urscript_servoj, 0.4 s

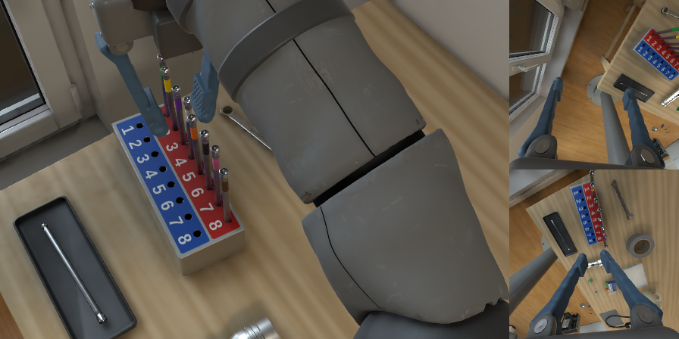R joints 85 38 -69 98 141 -139 66, 536 -184 278, 1 0 -100, 72 -69 1, 27. L joints 87 30 -78 90 132 -126 92, 563 129 241, 0 0 -100, -22 -98 0, 124. Camera 249 -379 713, 50 20 -84, 41 -91 2
servoj([1.4862, 0.6554, -1.1991, 1.7176, 2.4651, -2.4246, 1.1593]) # right
rq_move(199) # right
servoj([1.5253, 0.5215, -1.3553, 1.5780, 2.3086, -2.1991, 1.6021]) # left
rq_move(0) # left

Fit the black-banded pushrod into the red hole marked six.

servoj([1.5006, 0.6634, -1.2120, 1.7284, 2.4901, -2.4227, 1.1698]) # right
